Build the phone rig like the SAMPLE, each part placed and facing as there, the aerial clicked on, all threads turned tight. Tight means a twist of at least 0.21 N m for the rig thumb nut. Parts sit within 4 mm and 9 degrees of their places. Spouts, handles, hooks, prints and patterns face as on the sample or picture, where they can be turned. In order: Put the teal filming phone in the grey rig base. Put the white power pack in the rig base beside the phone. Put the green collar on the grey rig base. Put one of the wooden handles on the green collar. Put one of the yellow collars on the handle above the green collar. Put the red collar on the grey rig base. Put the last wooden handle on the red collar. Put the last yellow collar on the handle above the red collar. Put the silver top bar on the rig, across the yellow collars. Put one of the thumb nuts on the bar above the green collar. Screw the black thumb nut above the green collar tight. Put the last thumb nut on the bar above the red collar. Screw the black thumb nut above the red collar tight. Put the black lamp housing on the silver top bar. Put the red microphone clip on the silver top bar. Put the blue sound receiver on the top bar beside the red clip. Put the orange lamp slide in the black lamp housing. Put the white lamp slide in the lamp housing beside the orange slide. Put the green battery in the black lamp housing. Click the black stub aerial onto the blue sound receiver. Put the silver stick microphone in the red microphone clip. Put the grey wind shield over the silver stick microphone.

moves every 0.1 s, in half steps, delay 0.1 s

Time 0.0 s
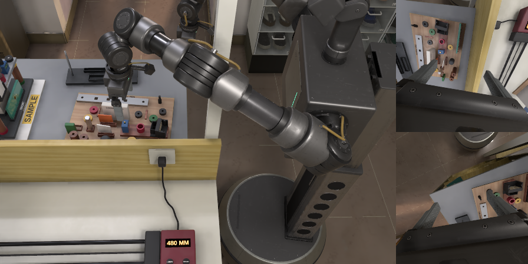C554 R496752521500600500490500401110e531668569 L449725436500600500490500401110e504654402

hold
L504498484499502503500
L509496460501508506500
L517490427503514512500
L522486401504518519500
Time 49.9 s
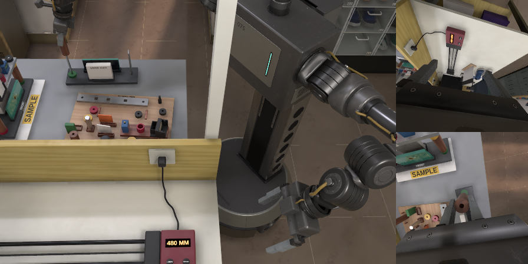C554 R371755537473596498493500600029e434678578 L545713335443582497506500400110e640674357

R500510500
hold
hold
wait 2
R500522500
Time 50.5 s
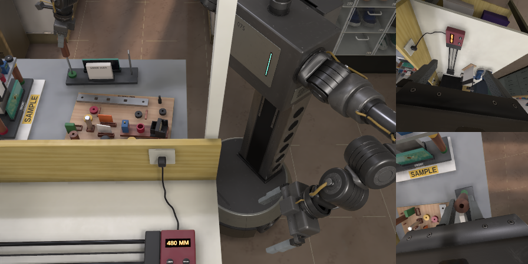C554 R371757537473596498493500600029e434678578 L545713335443582497506500400110e640674357

R500546500
R501564502e494538501
R500568500e495542503
R500570500e494548501
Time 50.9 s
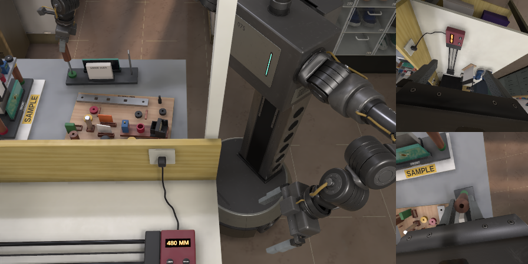C554 R371764537473596498493500600029e433682577 L545713335443582497506500400110e640674357

R500566500e493546500
R501558502e496536500
R500544500e498518497
R500534500e499516498
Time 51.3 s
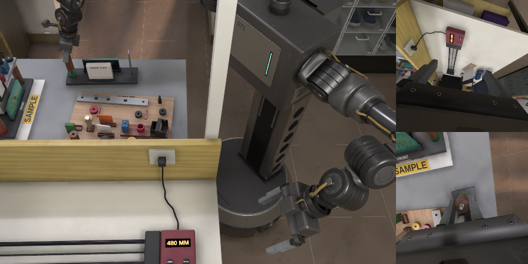C554 R371778537473596498493500600029e432691577 L544712335443582497506500400110e640673357

R502524499e498512497
R500512500
hold
R501500502
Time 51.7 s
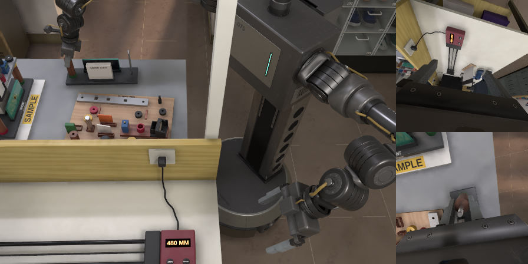C554 R371783537473596498493500600029e431693576 L544713335443582497506500400110e640674357

hold
hold
R500500500
R500500500500500500511
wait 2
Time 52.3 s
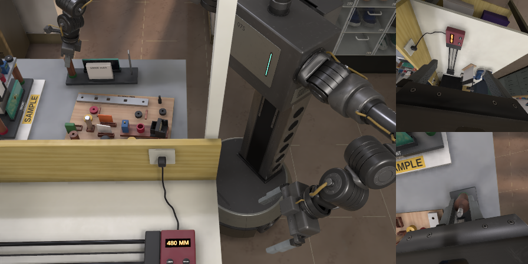C554 R371783537473596498493500600035e431693576 L545713335443582497506500400110e640674357

hold
R500496500
R502472499
R505442497500498500500
R515410486499490498500
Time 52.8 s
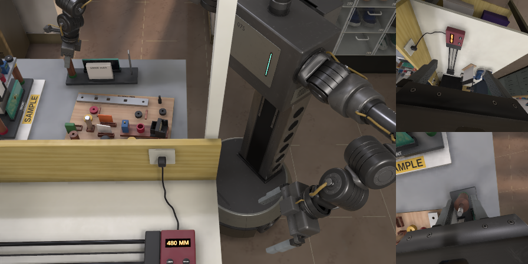C554 R371782537473596498493500600040e431693577 L544713335443582497506500400110e640674357

R533400473500480496510
R554420449502466492500
R572458429504454488500
R579504409505442485500e486480457
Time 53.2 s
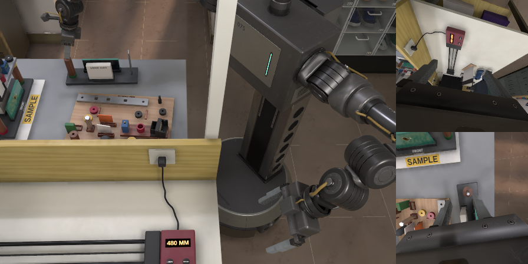C554 R377764532476597495480501598050e433686579 L545712335443582497506500400110e640674357

R577538398507436484500e478490436
R567560393510436485500e471506412
R556568387511436487500e470518395
R539572386509438488500e473522376
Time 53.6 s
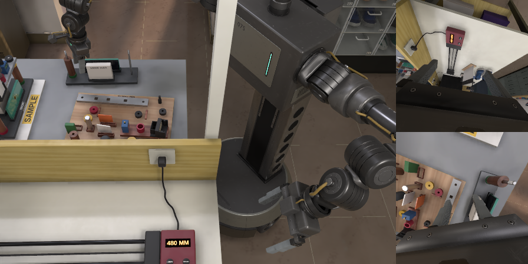C554 R392769512488599492442499581050e429684568 L545713335443582497506500400110e640674357

R528574388510440489500
R516574395509446492500
R508574404509452495500
R500566433505468497500
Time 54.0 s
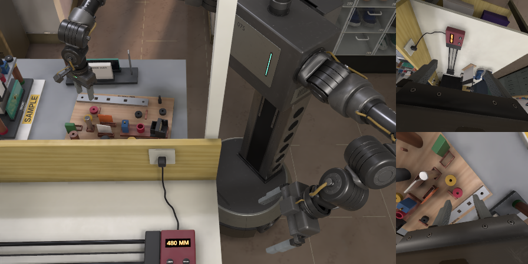C554 R398784489498600497414500551050e425689541 L545713335443582497506500400110e640674357

R498550462503482498500
R499528487500492500500
R501510497
hold
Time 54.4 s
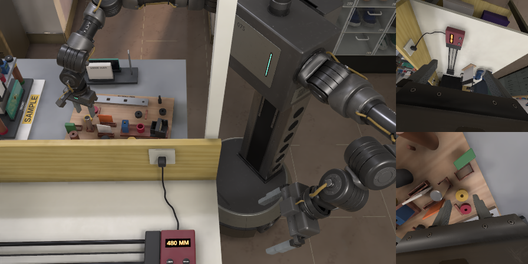C554 R398795479501600500407501536050e426696526 L544713335443582497506500400110e640674357

hold
hold
R500520500
R500540500
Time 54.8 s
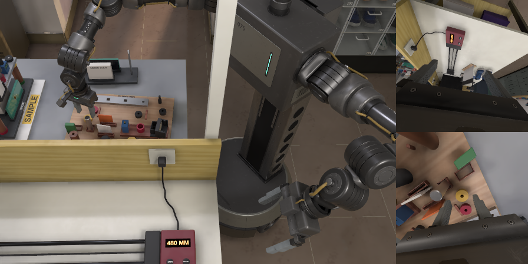C554 R398795480500600499407500536050e426696527 L545713335443582497506500400110e640674357

R500548500
R500536500501500502470
R500522500
R500506500500500500500
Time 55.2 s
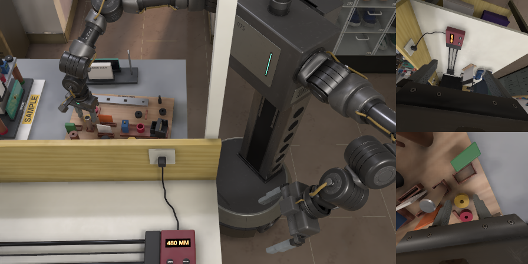C554 R398803480500600500407500536050e426701525 L544713335443582497506500400110e640674357

hold
hold
R500500500
R500496500
R500482500
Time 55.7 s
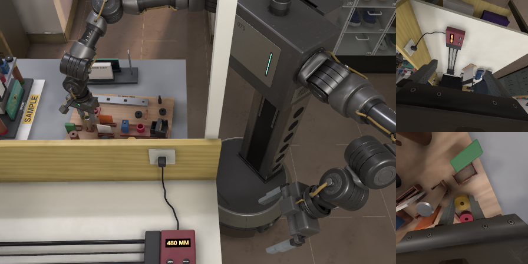C554 R398804480500600500407500536033e426702524 L545713335443582497506500400110e640674357

R499462503
R491436520
R482416544500502500500
R468410571500504500500
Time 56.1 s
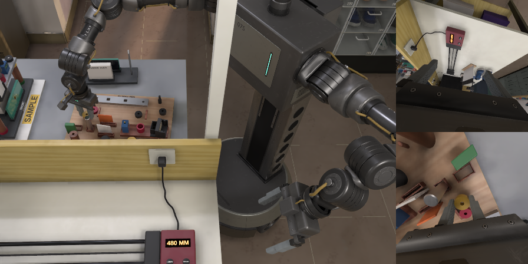C554 R397797481500600500407500536033e426697527 L544713335443582497506500400110e640674357

R460416589502504499500
R454424602502504499500
R453428605500506500500e506454573
R451432606500506500500e509458567
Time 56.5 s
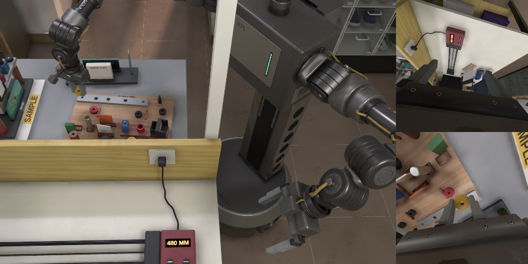C554 R390780497500600500407500538033e425687542 L545713335443582497506500400110e640674357

R451434606500504500500e510464557
R451438609502504499500
R451446609502506499500
R454464602
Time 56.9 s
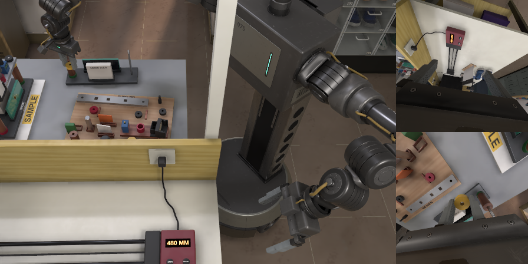C554 R380766519500600499409500541033e427679554 L545712335443582497506500400110e640674357

R461486586501504502500
R474510555
R487524524
R495520508
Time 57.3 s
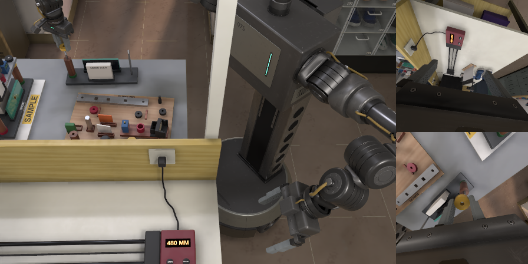C554 R372762536500600500410500544033e428679559 L545713335443582497506500400110e640674357

hold
hold
hold
hold
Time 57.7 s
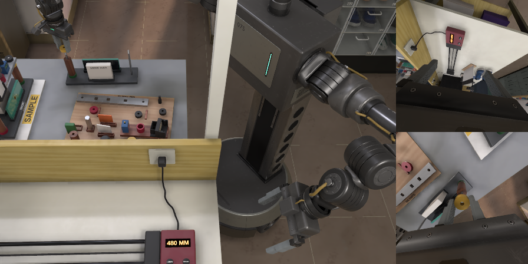C554 R372765537500600500410500544033e428680559 L544713335443582497506500400110e640674357

R499502498
R501504497
R501508497
R500508500
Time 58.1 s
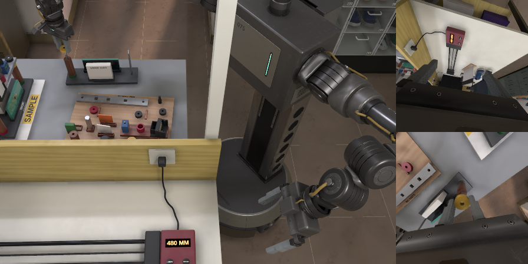C554 R372765537500600500410500544033e428681559 L544713335443582497506500400110e640674357

R500510500
R500510500
R500512500
R500510500
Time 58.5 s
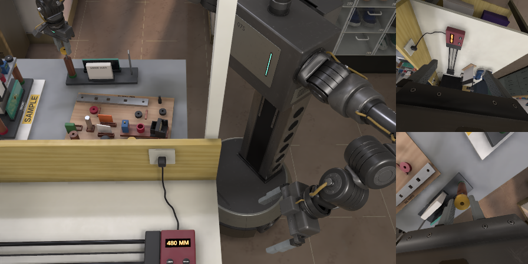C554 R372768537500600500410500544033e428682558 L545713335443582497506500400110e640674357

R500510500
R500510500
R500510500
R500510500
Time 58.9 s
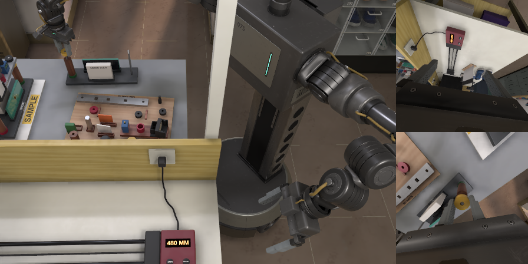C554 R372770537500600500410500544033e427683558 L545713335443582497506500400110e640674357

R500510500
R500512500e499516505
R500512500e498512501
R501512502e499510503
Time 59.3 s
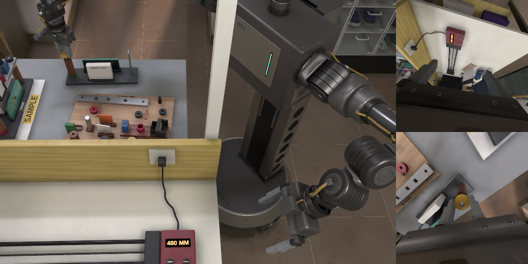C554 R371772537499600500410500544033e427685558 L545713335443582497506500400110e640674357

R500510500
R500510500
R500510500
R500510500
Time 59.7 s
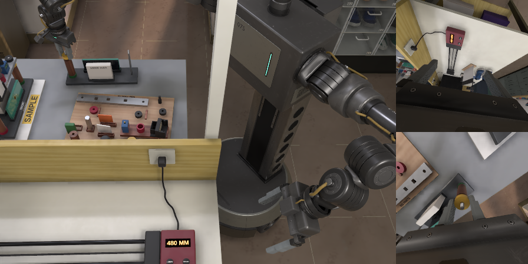C554 R371774537500600500410500544033e427687558 L545713335443582497506500400110e640674357

R500510500
R500510500
R502508499
hold
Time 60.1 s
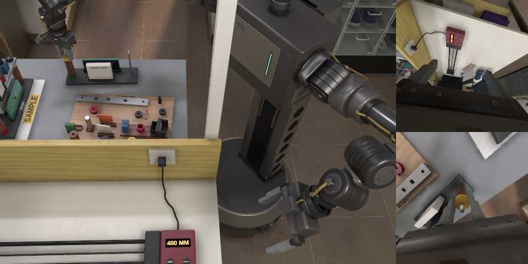C554 R371777537500600500410500544033e427688558 L545713335443582497506500400110e640674357

hold
hold
R500502500500500500511
hold
hold
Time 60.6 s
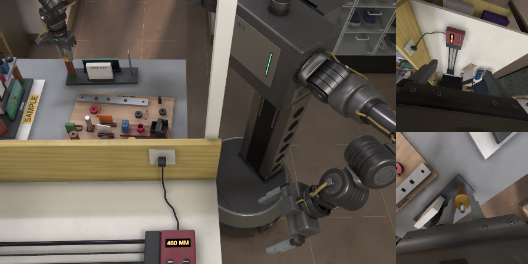C554 R372777537500600500410500544038e427688558 L545713335443582497506500400110e640674357

hold
R500484500
R500460500
R507438491498508501500
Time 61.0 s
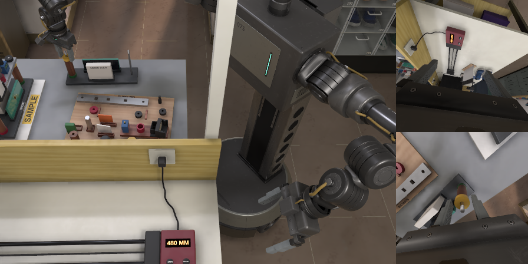C554 R371775537499600500410499544044e427688558 L544713335443582497506500400110e640674357

R516430476494518501500
R531444454490532506500
R543474435486548511500
R551506421485560514500
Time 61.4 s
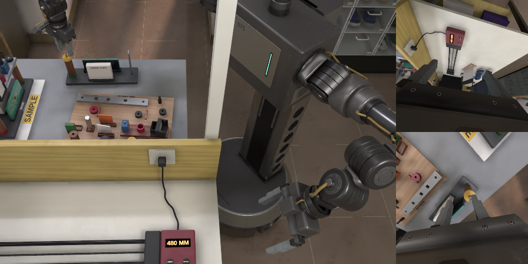C554 R376763530496600496418499558044e429681563 L545713335443582497506500400110e640674357

R554528414483564515500
R554544412484564516500
R556554413486566520500e492526486
R556560413489566521500e484524454
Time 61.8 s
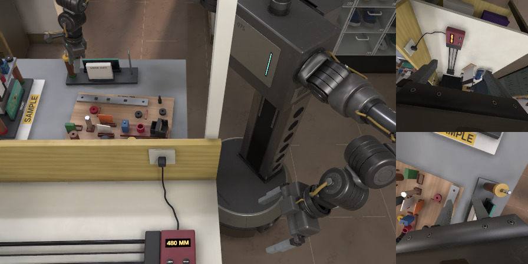C554 R386769513481598490451499587044e430686570 L545713335443582497506500400110e640674357

R557566415492566521500e478528420
R552572423493562520500e478534397
R545576431495556519500
R535570449498542515500
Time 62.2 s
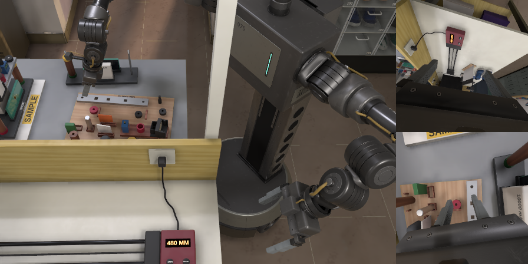C554 R397783496463593498493500600044e426692556 L545713335443582497506500400110e640674357

R522558471501526509500
R512540488500514504500
R503518498
hold
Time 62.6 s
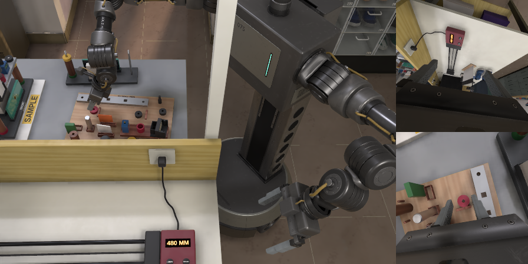C554 R401794491458591504510500599044e425699540 L544713335443582497506500400110e640674357

hold
hold
R502520499
R502542499
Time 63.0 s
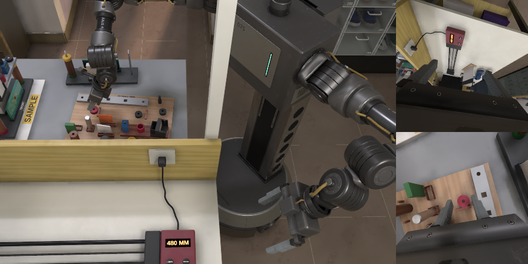C554 R401794491458591504510500599044e425700539 L545713335443582497506500400110e640674357

R501548502
R498536501500500500477
R500520500
hold
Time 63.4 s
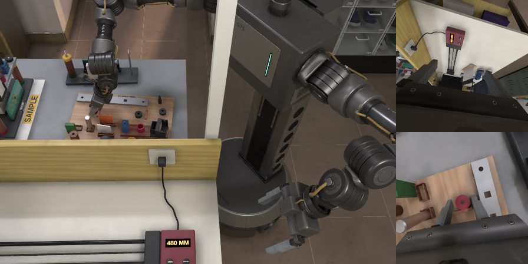C554 R401802491458591504510500599036e425705538 L544713335443582497506500400110e640674357

hold
R500498500
R500482500
R502462503500502500500
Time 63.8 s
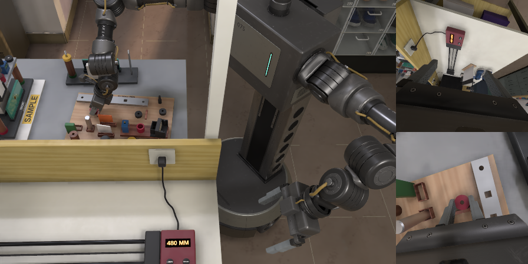C554 R401802491458591504510500599031e425705538 L544713335443582497506500400110e640674357

R510438517500512500500e496456509
R521424536500526500500e499438505
R536416560500546500500e503408498
R549418582502562499500e510390489
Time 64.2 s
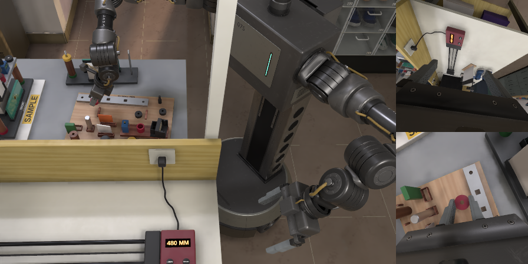C554 R404790495459591509522501598031e425698540 L545713335443582497506500400110e640674357

R557420596502574499500e516386495
R563424602502578499500e520396507
R564432604502580499500e519422524
R564436604503580498500e521428536
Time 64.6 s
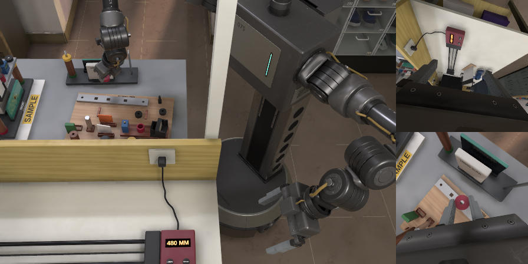C554 R416774514468591527566501575031e427676540 L545713335443582497506500400110e640674357

R565442601503578498500e521442550
R565446597502578499500e520456569
R561462587502570499500e519472570
R550478573502560499500e518476557
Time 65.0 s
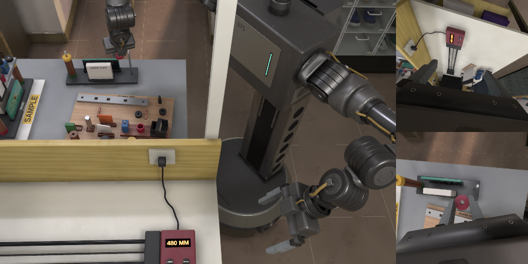C554 R428763533486591540595501531031e431665551 L545713335443582497506500400110e640674357

R534500550502540499500e511490533
R517516525502522499500e499504514
R508516509
hold
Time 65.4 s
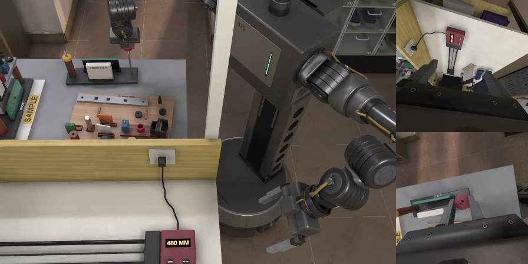C554 R435763542497590542600500507031e433662559 L545712335443582497506500400110e640674357

hold
hold
hold
hold
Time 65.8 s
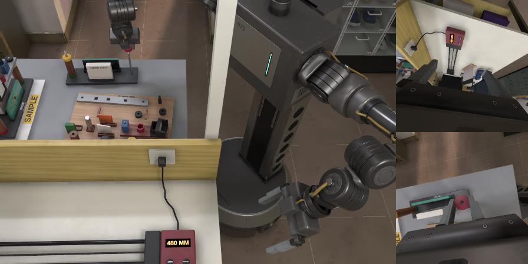C554 R435764542497590543600500507031e433663559 L545713335443582497506500400110e640674357

R500502500
R500504500
R499506503
R499508503498500501500
R500510500
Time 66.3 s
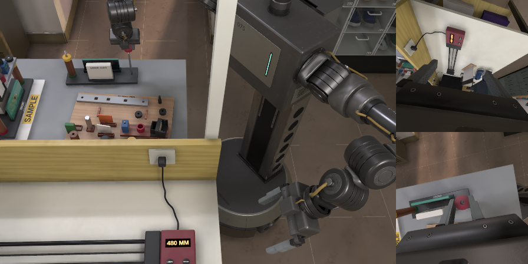C554 R435764542497590543600500507031e433664559 L545713335443582497506500400110e640674357

R500512500
R500512500
R500512500
R500510500
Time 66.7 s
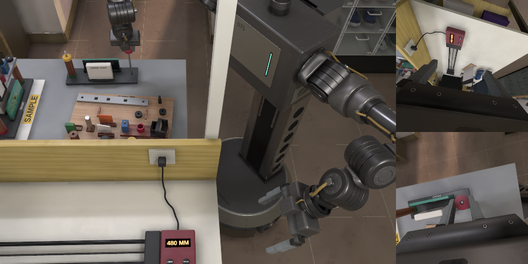C554 R435767542497591542600500507031e432665559 L545713335443582497506500400110e640674357

R500510500
R500510500
R500512500
R500510500
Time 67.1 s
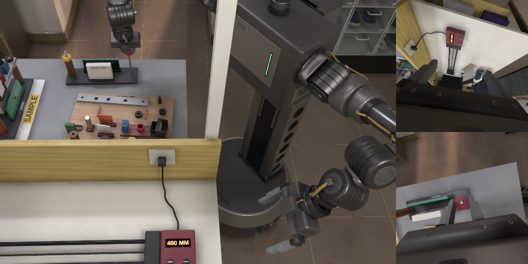C554 R435769542497591542600500507031e432667558 L545713335443582497506500400110e640674357

hold
hold
hold
R500524500
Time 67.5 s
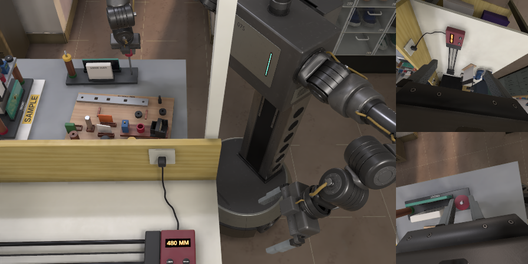C554 R435770542497591542600500507031e431668558 L544713335443582497506500400110e640674357

R500550500
R500570500
R500576500
R500576500e483568491
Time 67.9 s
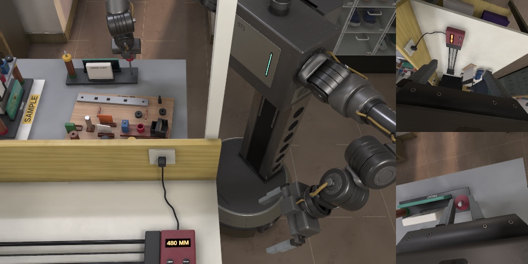C554 R435779542497591542600500507031e429674555 L545713335443582497506500400110e640674357

R501574502e486574497
R501566502e490560492
R500554500e493548497
R502540499e496540498
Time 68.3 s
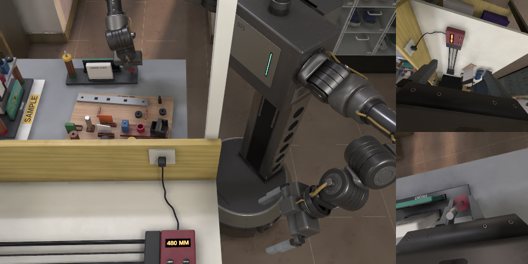C554 R435794542497591542600500507031e426687553 L545713335443582497506500400110e640674357

R500528500e498532501
R500516500e499520503
hold
hold
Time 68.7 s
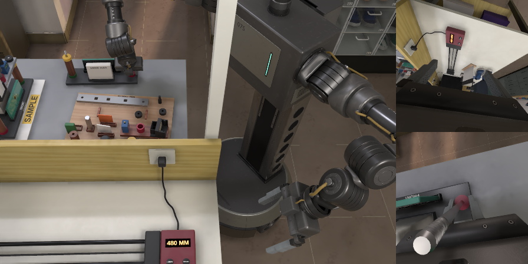C554 R435800542497591542600500507031e425694553 L545713335443582497506500400110e640674357

hold
R500500500500500500514
hold
hold
hold
